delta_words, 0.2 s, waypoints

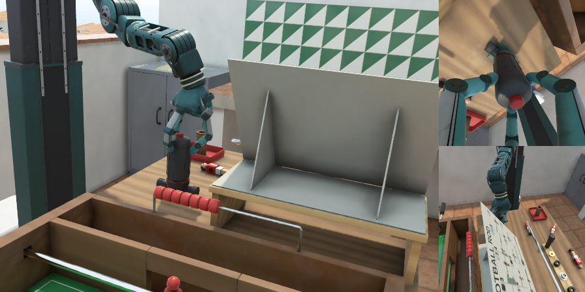R -77 341 1050, -24 97 4, -96 -25 10, 50, tips 0 -34 152, 29 17 151, -28 16 151. Camera 480, 2 31 95, 100 -6 0

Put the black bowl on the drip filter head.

R left 1 down 1 away 1 tipaway 0 close 13t500499500i500500501m500500501
